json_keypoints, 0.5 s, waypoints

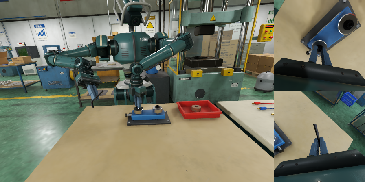R 500 -236 206, 70 30 -65, 65 -65 40, 7. L 400 -28 93, -1 1 -100, 91 42 0, 15. Base. Camera 1091 -116 434, -93 11 -34, 14 99 -5
{"right": {"points": [415.9, -272.3, 283.2, 491.2, -227.4, 200.2, 508.7, -244.9, 211.0]}, "left": {"points": [400.8, -29.0, 212.9, 416.1, -20.9, 92.9, 384.4, -35.7, 93.0]}, "base": [0.0, 0.0, 0.000]}

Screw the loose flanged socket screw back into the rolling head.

{"right": {"points": [415.5, -272.3, 283.6, 493.2, -229.6, 202.1, 506.1, -242.6, 210.1]}, "left": {"points": [400.8, -28.9, 214.9, 422.8, -17.7, 94.9, 377.5, -38.9, 95.0]}, "base": [-0.1, 0.0, 0.000]}
